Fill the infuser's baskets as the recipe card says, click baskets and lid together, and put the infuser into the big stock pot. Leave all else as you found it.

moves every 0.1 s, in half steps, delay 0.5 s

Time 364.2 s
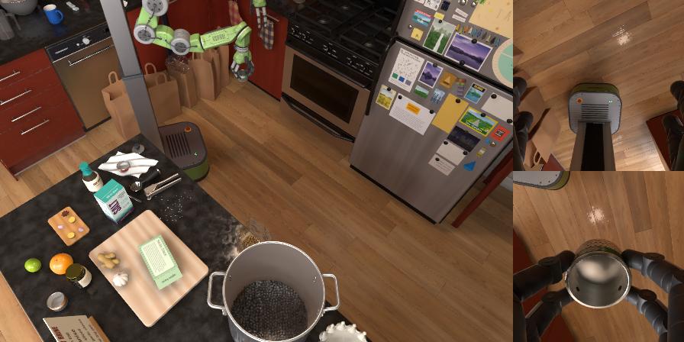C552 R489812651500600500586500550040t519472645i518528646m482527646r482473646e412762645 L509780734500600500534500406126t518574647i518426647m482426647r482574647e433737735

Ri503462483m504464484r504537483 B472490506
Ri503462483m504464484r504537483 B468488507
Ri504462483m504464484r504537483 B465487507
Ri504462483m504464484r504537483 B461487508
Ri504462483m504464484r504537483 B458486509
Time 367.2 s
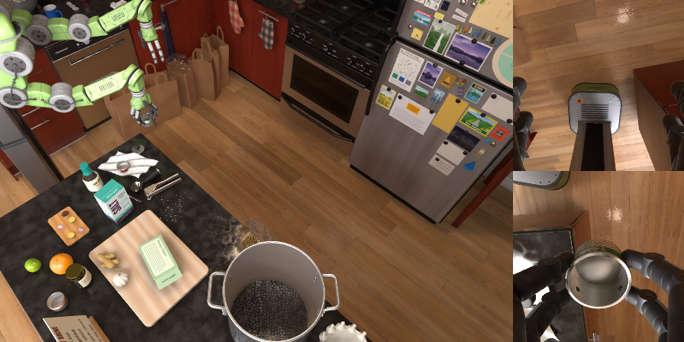C552 R371812557500600500572500570040t518472646i518528646m482527646r482473646e296762531 L370780643500600500556500417126t518574647i518426647m482426647r482574647e294737623

Ri504462483m504464484r504537483 B437477513
Ri504462483m504464484r504537483 B440478513
Ri504462483m504464484r504537483 B442479513
Ri504462483m504464484r504537483 B444480512
Ri504462483m504464484r504537483 B447481511
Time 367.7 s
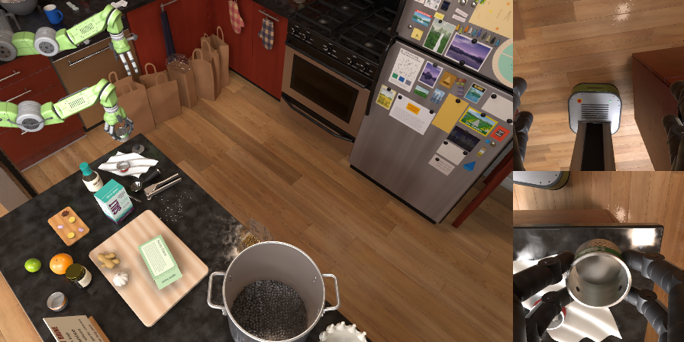C552 R348812533500600500568500574040t518472646i518528646m482527646r482473646e275762503 L342780618500600500561500420126t518574647i518426647m482426647r482574647e268737595

Ri504462483m504464484r504537483 B450483510
Ri504462483m504464484r504537483 B453484510
Ri504462483m504464484r504537483 B456484510
Ri504462483m504464484r504537483 B459485509
Ri504462483m504464484r504537483 B462487508
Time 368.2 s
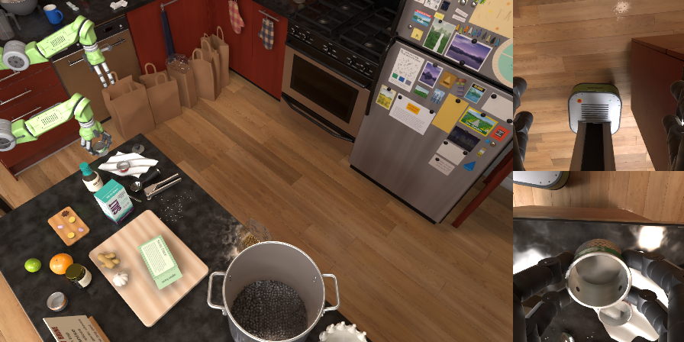C552 R330812511500600500564500577040t518472646i518528646m482527646r482473646e259762478 L319780595500600500564500423126t518574647i518426647m482426647r482574647e247737569

Ri504462483m504464484r504537483 B465488507
Ri504462483m504464484r504537483 B469489506
Ri504462483m504464484r504537483 B473490506
Ri504462483m504464484r504537483 B477492505
Ri504462483m504464484r504537483 B481493504
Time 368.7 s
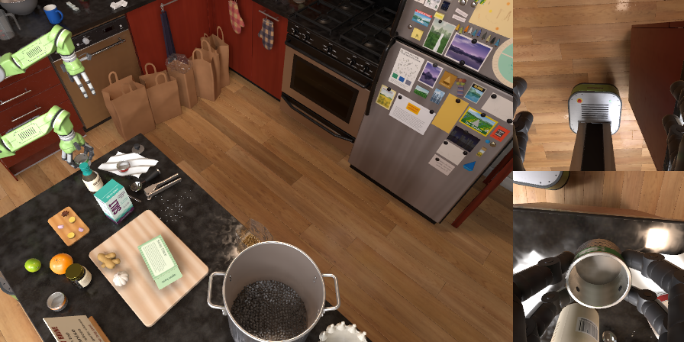C552 R316812493500600500561500579040t518472646i518528646m482527646r482473646e247762458 L303780578500600500567500426126t518574647i518426647m482426647r482574647e232737549

Ri504462483m504464484r504537483 B484495503
Ri503462483m504464484r504537483 B488496503
Ri503462483m504464484r503537483 B492498502
Ri503462483m503464484r503537483
Ri503462483m503464484r503537483
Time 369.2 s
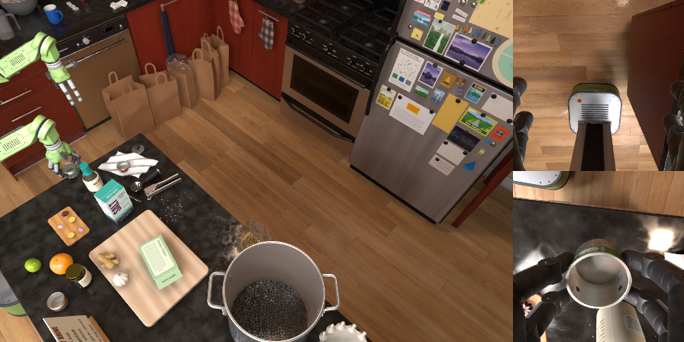C552 R308812482500600500559500580040t518472646i518528646m482527646r482473646e240762446 L293780566500600500569500427126t518574647i518426647m482426647r482574647e223737537

Ri503462483m503464484r503537483
Ri503462483m503464484r503537483
Ri503462483m503464484r503537483
Ri503462483m503464484r503537483
Ri503462483m503464484r503537483
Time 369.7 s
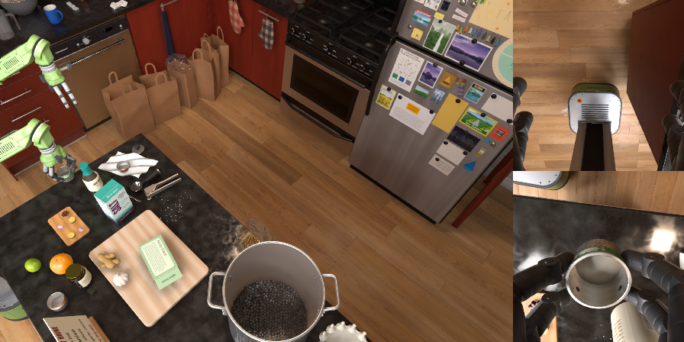C552 R306812479500600500559500581040t518472646i518528646m482527646r482473646e238762444 L290780563500600500569500428126t518574647i518426647m482426647r482574647e221737534

Ri503462483m503464484r503537483
Ri503462483m503464484r503537483
Ri503462483m503464484r503537483
Ri503462483m503464484r503537483
R499510494i503462483m503464484r503537483
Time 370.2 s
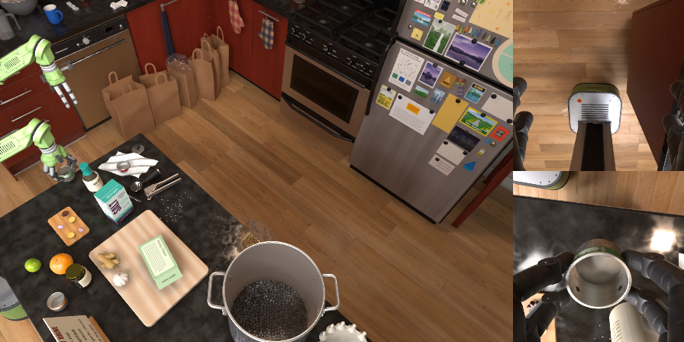C552 R306812479500600500559500581040t518472646i518528646m482527646r482473646e238762443 L290780563500600500569500428126t518574647i518426647m482426647r482574647e221737534

R502528485i503462483m503464484r503537483
R505544480i503462483m503464484r503537483
R505552480i503462483m503464484r503537483
R503548487i503462483m503464484r503537483
R499540494t500523492i503465485m503467486r503534485
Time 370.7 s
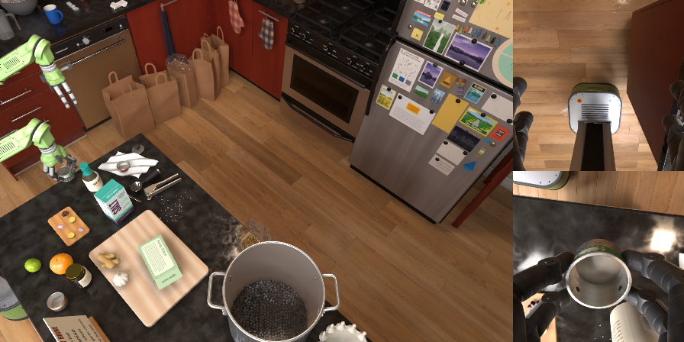C552 R306812479500600500559500581040t518472646i518528646m482527646r482473646e238762443 L290780563500600500569500428126t518574647i518426647m482426647r482574647e221737534

R498524499t500510497i501483495m501484495r501516495
Rt500499500i500500501m500500501r500500501
Ri500501500m500501500r500499500
Rt499499500i500501500m500501500r500499500
Rt499499500i500501500m500501500r500499500
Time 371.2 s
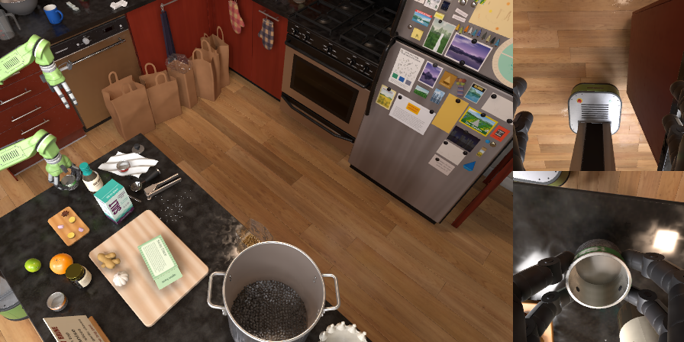C552 R308825475500600500559500581040t518472646i518528646m482527646r482473646e238767442 L290780563500600500569500428126t518574647i518426647m482426647r482574647e221737534

Rt500497500i500503500m500503500r500497500
Rt500493500i500507500m500507500r500493500
Rt500493501i500507500m500508500r500492500
Rt500497501i500504500m500505500r500495500
hold
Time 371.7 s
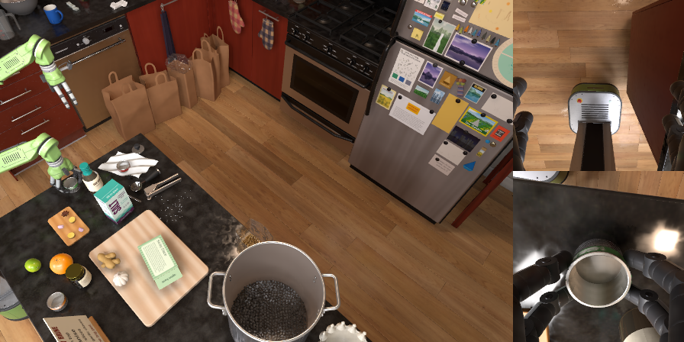C552 R308827475500600500559500581045t518469646i518531646m482530646r482470646e237768442 L290780563500600500569500428126t518574647i518426647m482426647r482574647e221737534

hold
R496482499
R496466499
R496460501
R496466501
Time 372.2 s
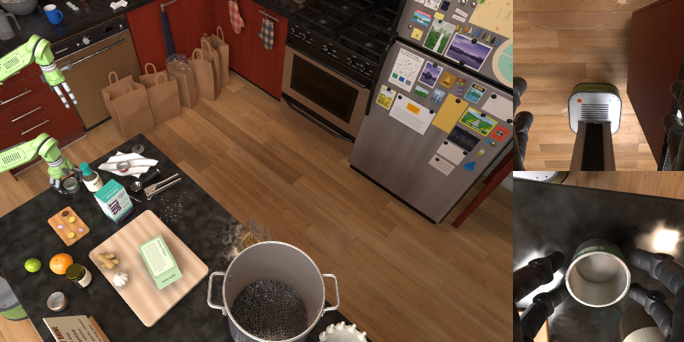C552 R308827475500600500559500581058t518463647i518537646m482537646r482463646e237768442 L290780563500600500569500428126t518574647i518426647m482426647r482574647e221737534

R496478499
hold
R498498500
hold
hold
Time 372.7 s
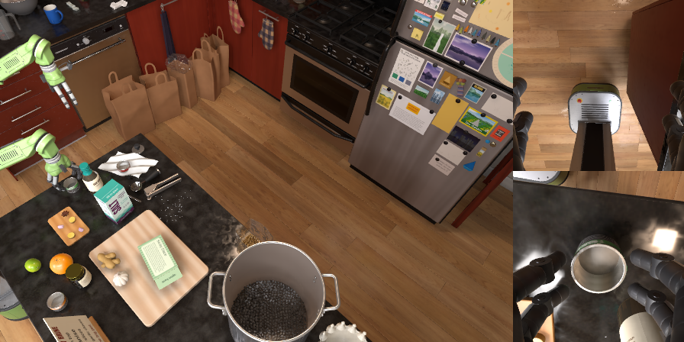C552 R307820475500600500559500581058t518463647i518537646m482537646r482463646e237765442 L290780563500600500569500428126t518574647i518426647m482426647r482574647e221737534

Rt500494502i500505502m500505502r500495502
Rt500482503i500517503m500517503r500483503
Rt500470501i500529501m500529501r500471501
Rt500473498i500530498m500530498r500470498
Ri500521497m500521497r500479497
Rt500489498
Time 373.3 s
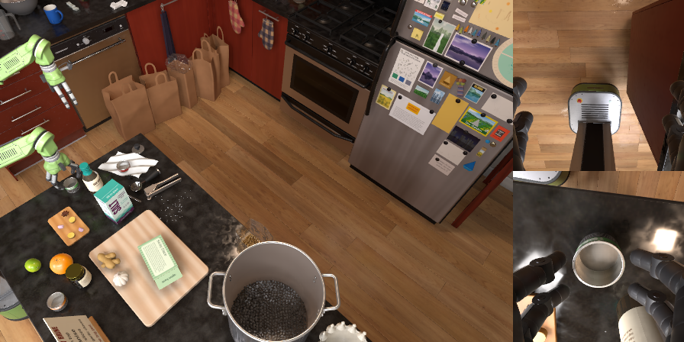C552 R308819475500600500559500581058t518463647i518537646m482537646r482463646e238765442 L290780563500600500569500428126t518574647i518426647m482426647r482574647e221737534

hold
Rt501497499
R498494500t501505500i500497500m500497500r500503500
R498474500t500511500i500491500m500492500r500508500
R498448499t500513500i500488500m500488500r500512500
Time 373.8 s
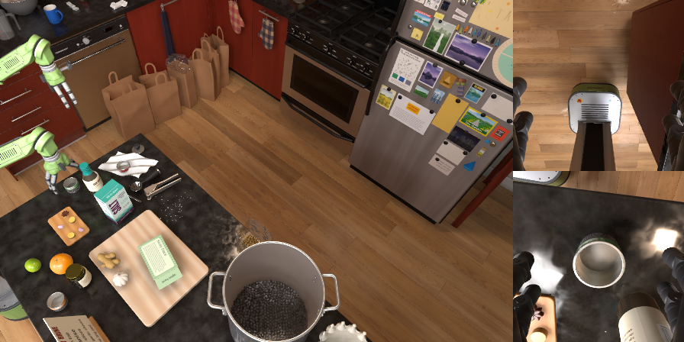C552 R307819475500600500559500581126t518430647i518572647m482572647r482428647e238765442 L290780563500600500569500428126t518574647i518426647m482426647r482574647e221737534

R498420490t500510500i500489500m500489500r500511500
R501404479t500507500i500489500m500489500r500511500e515466502
R507410461500492500500t500505500i500489500m500489500r500511500e518476500
R515428445500484500500t500505500i500489500m500489500r500511500e521482495
R519450427499474502500t500506500i500489500m500489500r500511500
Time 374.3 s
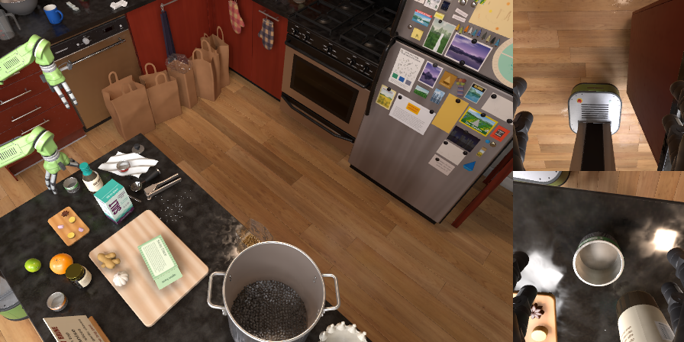C552 R308815475500600500559500581118t518433647i518567647m482568647r482432647e238762442 L290780563500600500569500428126t518574647i518426647m482426647r482574647e221737534

R524468414498466500500t500507500i500489495m500489496r500511496
R524490405498464500500t500508499i500489490m500489491r500511491
R523504403498464500500t500509500i500488485m500488486r500512486
R519520413498464500500t500509495i500489488m500489487r500511487
R517534426500468498500t500509492i500491493m500490492r500510492e513524484
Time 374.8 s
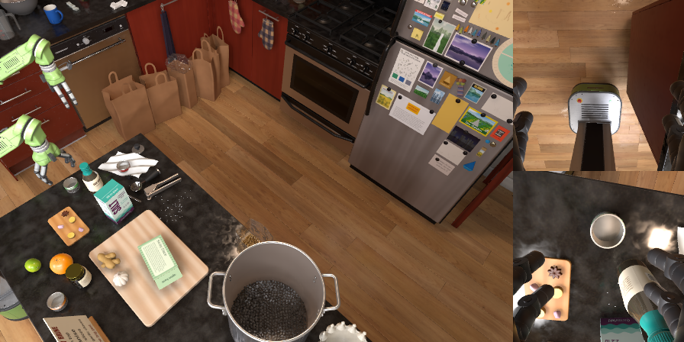C552 R310794465501600501552499585090t519444647i518550647m482550647r482450647e241756441 L290780563500600500569500428126t518574647i518426647m482426647r482574647e221737534

R511546446500480498500t500509489i500496498m500497497r500503497e503520489
R507554463t500512488i500497499m500497499r500503499e500522492 Le502498501
R504558476t500510492i500499500e499526496 Le502494501
R500562485t500506500i500493498m500493498r500507498
R498564492t500494504i500499500m500499500r500501500
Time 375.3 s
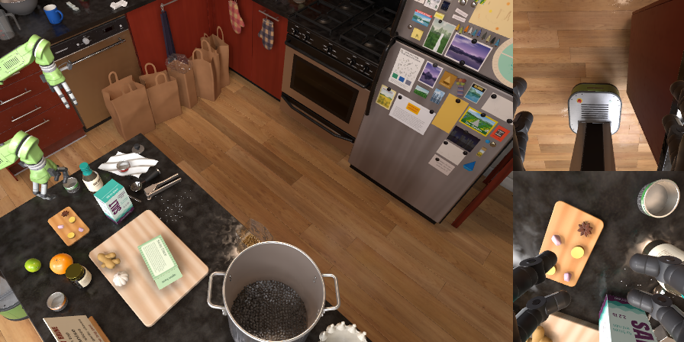C552 R317795441499600501521499598057t518458644i518531632m482531632r482469632e245759436 L290780563500600500569500428126t518574647i518426647m482426647r482574647e221737534

R498564499t500498499
R498556500t500501496i500503501
R498546500t500504496
R496526501
Rt500504499i500497499m500497499r500503499
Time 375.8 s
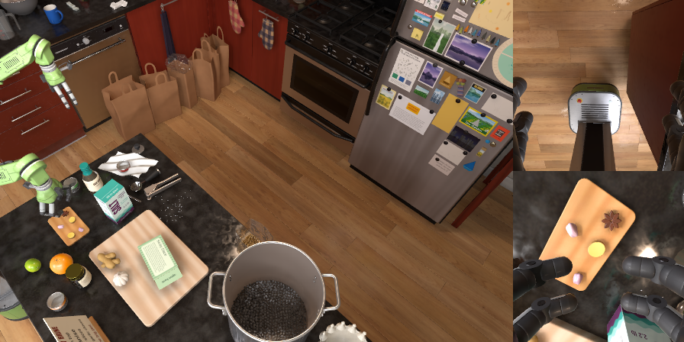C552 R320811433499600501515499599037t519472633i518525630m482525630r482475630e244766434 L290780563500600500569500428126t518574647i518426647m482426647r482574647e221737534

R496498499t500502500i500501500m500501500r500499500
Rt500501500i500501500r500499500
R498500500500500498500e500490500
R506506499498502492500
R514512497496504483500
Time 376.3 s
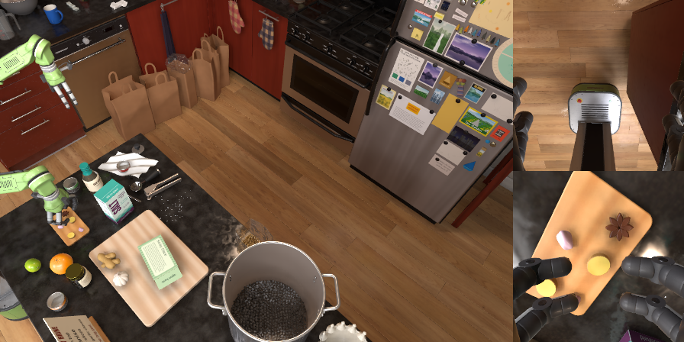C552 R320823433500600500515500599039t518472631i518527631m482527630r482473630e243770434 L290780563500600500569500428126t518574647i518426647m482426647r482574647e221737534

R517520496494504477500
R520522497496506474500
R514524499497504478500
R508522498497502486500
R501522498
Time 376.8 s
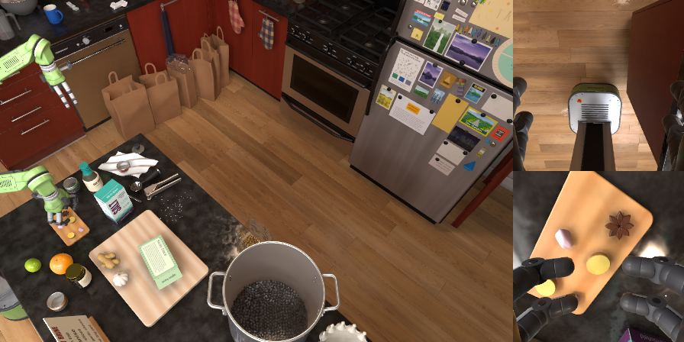C552 R321824433504600499516500599038t518473630i518527630m482527630r482473630e241771434 L290780563500600500569500428126t518574647i518426647m482426647r482574647e221737534

R498522500
R496514501
hold
hold
Rt500503500i500498500m500498500r500502500
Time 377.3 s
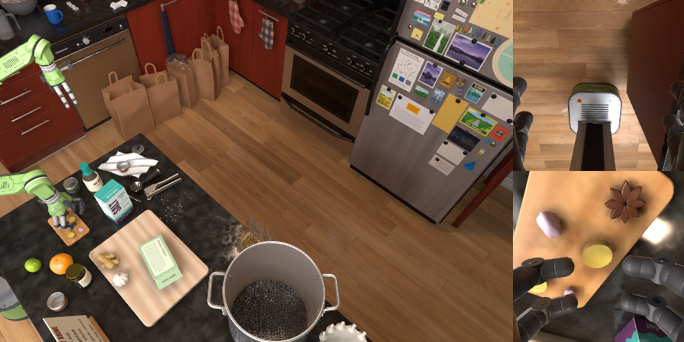C552 R326830432520598496520500598038t518473630i518527630m482527630r482473630e236776434 L290780563500600500569500428126t518574647i518426647m482426647r482574647e221737534

Rt500508500i500492500m500492500r500508500
Rt500511500i500489500m500488500r500511500
Rt500509500i500489500m500488500r500511500
Rt500501500i500500501m500495500r500505500
Rt500494499m500495500r500505500
Rt500497498i500496498m500499499r500501499
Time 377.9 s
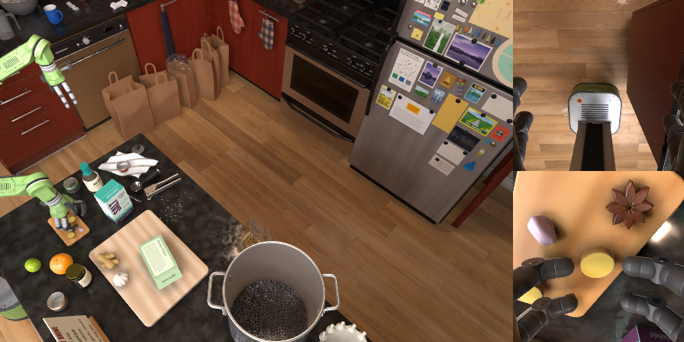C552 R326833432520598496520500598036t518475630i518526630m482526630r482474630e236776434 L290780563500600500569500428126t518574647i518426647m482426647r482574647e221737534

Rt500501498i500493497m500496498r500504498
Rt500505499i500491497m500495498r500505498
Ri500494498m500496499r500503499
Ri500494499r500502500
Rt500504499m500499500r500501500
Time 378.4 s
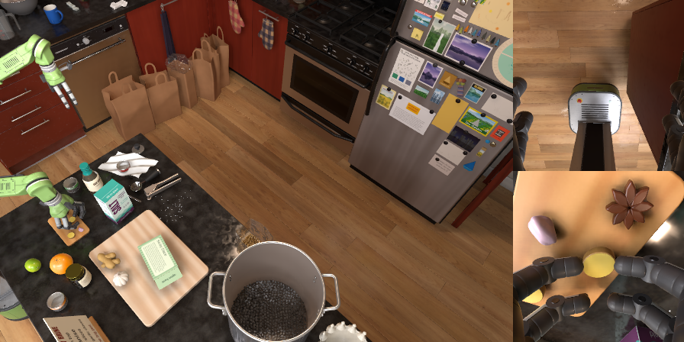C552 R326833432520598496520500598026t518478631i518521631m482514630r482486630e236776434 L290780563500600500569500428126t518574647i518426647m482426647r482574647e221737534

Ri500494498
R498498500t500504498
R498486500i500493497m500499499
R497472495500502500500r500501499
R495458470500510500500t500504498
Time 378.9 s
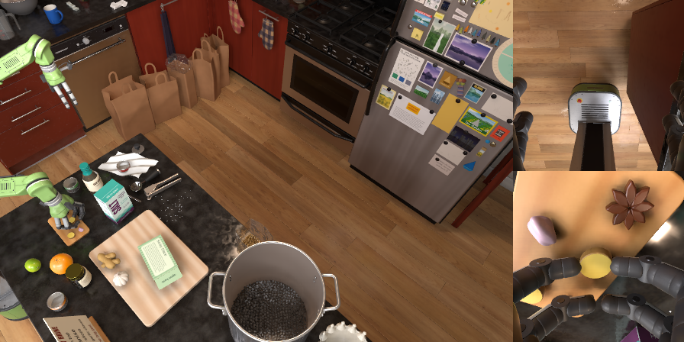C552 R326833432520598496520500598022t518479631i518517630m482510628r482490628e236776434 L290780563500600500569500428126t518574647i518426647m482426647r482574647e221737534

R492450442500520500500m500499500
R488448419500528500500t500505498r500501500
R486454402500532500500i500492497m500498500r500502500
R486458396500534500500t500506497i500491496m500498499r500502499
R490460395500536500500m500498499r500502499
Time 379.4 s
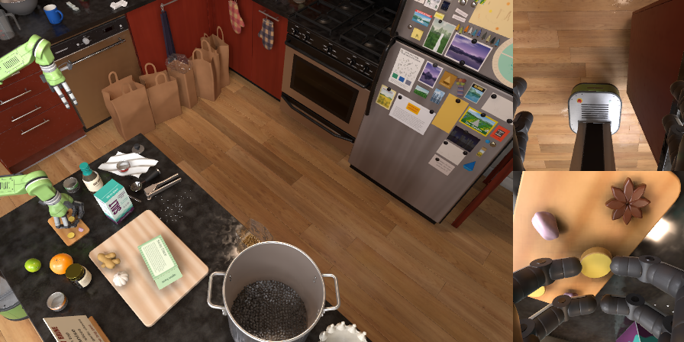C552 R326829431520598495521500598022t518479630i518517631m482509628r482491628e236775434 L290780563500600500569500428126t518574647i518426647m482426647r482574647e221736534

R494464394498536500500
R500468393498536500500
R506472391498538500500
R512478392498538500500
R520484392498536500500
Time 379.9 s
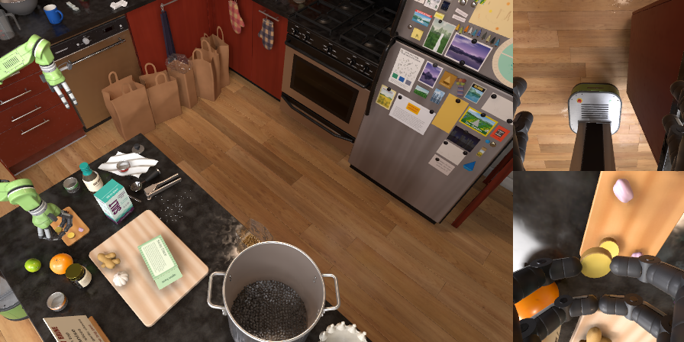C552 R323817406519598491547499588021t518480630i518517631m482507627r482492627e239771429 L290780563500600500569500428126t518574647i518426647m482426647r482574647e221736534

R529490392498536499500
R533494393498536499500
R534498397498534499500
R531506410498532499500
R525518428498528499500
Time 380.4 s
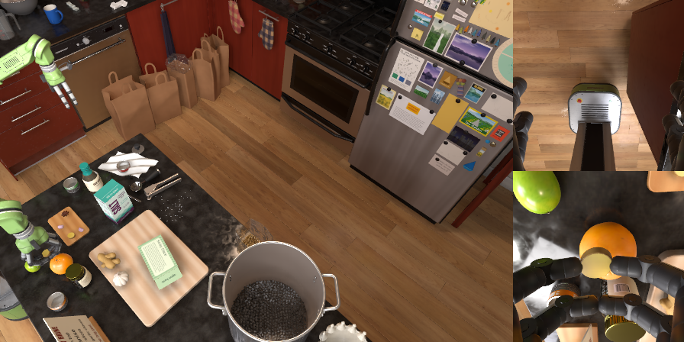C552 R326810377513598485574500567021t519480630i518517631m482507627r482493627e251764418 L290780563500600500569500428126t518574647i518426647m482426647r482574647e221737534

R514530455498516499500
R507536480
R500538494
R498534499
R498522500
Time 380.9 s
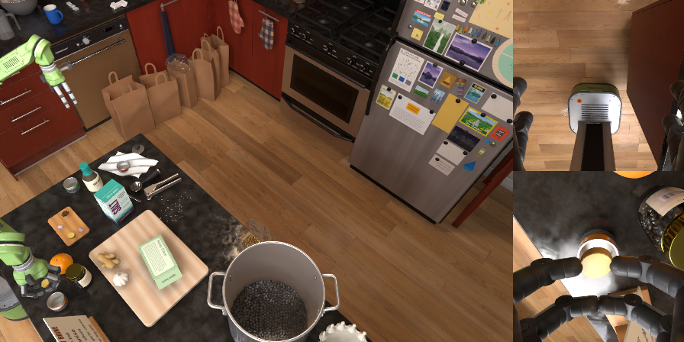C552 R335811350507598482592501540021t519480630i518517631m482507627r482493627e267755403 L290780563500600500569500428126t518574647i518426647m482426647r482574647e220737534

R498508500500500498500
hold
hold
R499504502
R500510502
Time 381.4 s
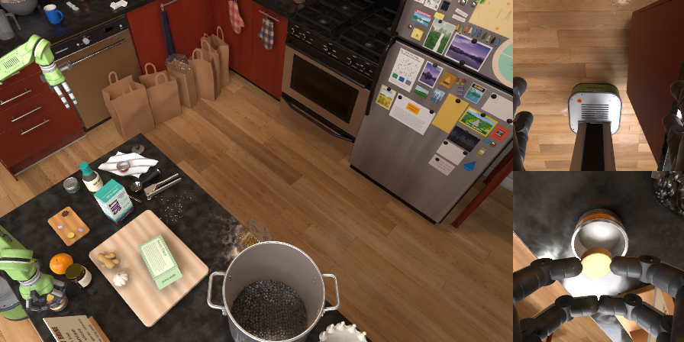C552 R337820345507598481593501536021t519480630i518517631m482507627r482493627e268756401 L290780563500600500569500428126t518574647i518426647m482426647r482574647e220737534

R500512502
R500510500t500504499i500493497
R498506500t500501500i500497499
Rt500499500i500501500m500501500r500499500
Rt500499499m500502500r500498500
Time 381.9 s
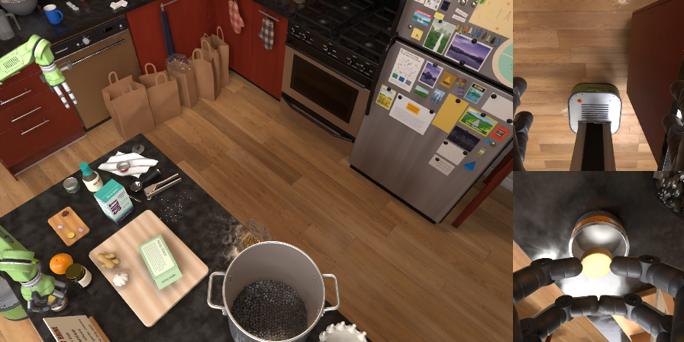C552 R337822345508598481593500536021t519480630i518517631m482507627r482493627e269757401 L290780563500600500569500428126t518574647i518426647m482426647r482574647e220737534

Rt500499499i500502500m500503500r500497500
Rt500498499i500502499m500503500r500497500
Rt500495501i500506500m500508501r500492501
Rt500494500i500508499m500514502r500487502
Rt500497501i500505500r500488503
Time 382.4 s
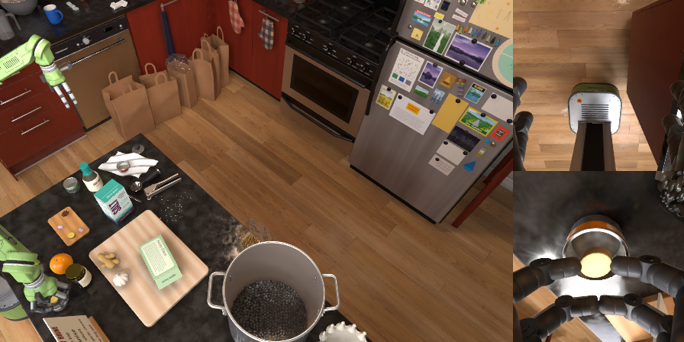C552 R338824345507598481593500536024t519478631i518518631m482507627r482492627e269757401 L290780563500600500569500428126t518574647i518426647m482426647r482574647e220737534

Rt500501500i500501500m500509502r500491502
hold
hold
R498494500i500501500m500502501r500498501
R498472500t500497500i500503500m500505501r500496501
